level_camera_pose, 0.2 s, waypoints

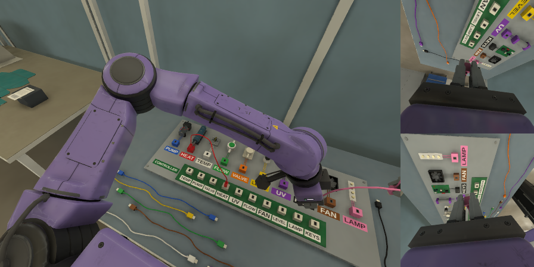R 527 447 214, -28 96 3, -22 -4 -97, 15. L 280 452 188, 46 88 -8, 18 0 98, 15. Base. Camera 692, 0 73 68, 100 0 0
R632612303472596503478496403015 L570613297546588492518500598015 B500500500

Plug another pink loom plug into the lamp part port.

R642614311458590507482499402000 L575623296548587491517500599000
